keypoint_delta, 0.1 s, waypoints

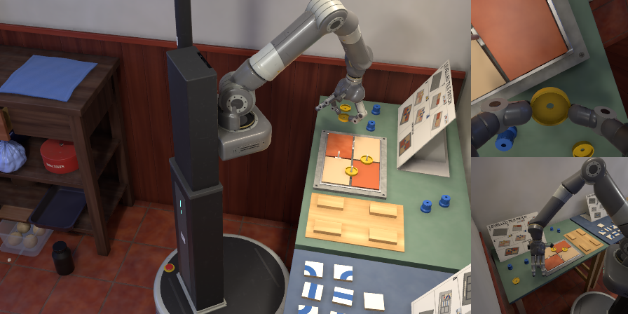R 443 1306 1880, -6 100 6, -75 -8 66, 38, tips 0 -31 158, 30 108 170, 0 30 160, -30 103 172. Base. Camera 1390, 0 63 78, 100 -1 0

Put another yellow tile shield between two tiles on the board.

R508500469487500508509502489t500504499i500502499m500495498r500494502 B500500500
